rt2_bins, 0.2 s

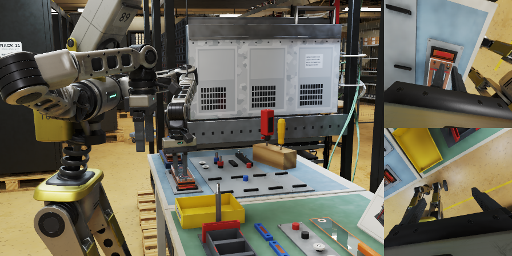R 273 -297 230, 0 0 -100, 0 -100 0, 110. L 328 22 55, 3 0 -100, -97 -25 -2, 18. Base. Camera 450 -1207 424, -6 98 -17, 100 6 -2

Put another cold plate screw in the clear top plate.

0 128 128 128 128 128 128 0 133 134 134 128 128 132 214 128 128 128
